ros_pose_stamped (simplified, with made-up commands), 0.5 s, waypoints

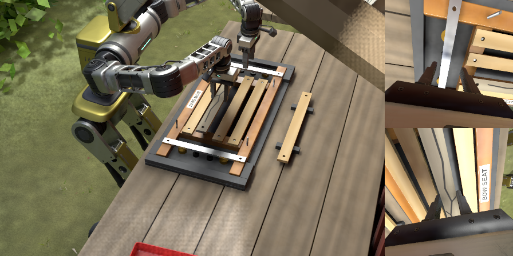R 396 -18 931, 0 0 -100, -100 1 0, 35. L 428 230 930, 1 0 -100, -6 -100 0, 56. Base. Camera 864 -1477 2130, -27 70 -66, 93 36 -1
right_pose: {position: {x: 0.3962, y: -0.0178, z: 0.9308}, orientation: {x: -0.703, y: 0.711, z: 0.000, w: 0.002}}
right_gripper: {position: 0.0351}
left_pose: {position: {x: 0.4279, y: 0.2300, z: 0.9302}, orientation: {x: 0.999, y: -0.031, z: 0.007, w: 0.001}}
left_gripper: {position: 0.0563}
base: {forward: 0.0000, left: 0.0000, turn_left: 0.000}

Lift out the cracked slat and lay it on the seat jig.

right_pose: {position: {x: 0.4003, y: -0.1471, z: 0.9491}, orientation: {x: -0.483, y: 0.876, z: 0.000, w: -0.001}}
right_gripper: {position: 0.0251}
left_pose: {position: {x: 0.4911, y: 0.1306, z: 0.9492}, orientation: {x: 0.943, y: -0.324, z: 0.076, w: 0.027}}
left_gripper: {position: 0.0568}
